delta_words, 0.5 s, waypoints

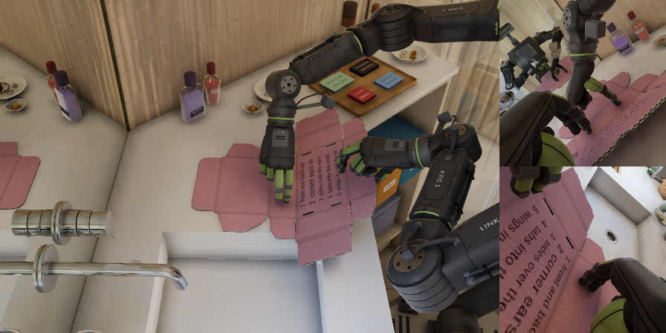R 76 848 857, 0 100 -1, -10 0 -100, 81, tips 15 -2 125, 24 95 126, 6 95 125, -10 42 61, -21 40 55. L 227 773 809, -39 91 12, 87 41 -28, 50, tips 16 -14 124, 23 -79 126, 6 -79 126, -10 -40 67, -21 -39 60. Base. Camera 1715, 0 68 73, 100 0 0

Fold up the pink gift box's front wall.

R right 52 up 45 away 41 tipaway 0 open 3t499499499i500502499m500502500r499500504l500499504 L right 15 down 33 near 1 close 1t499500501i500500500m500501500r500500499l500500499 B500500500
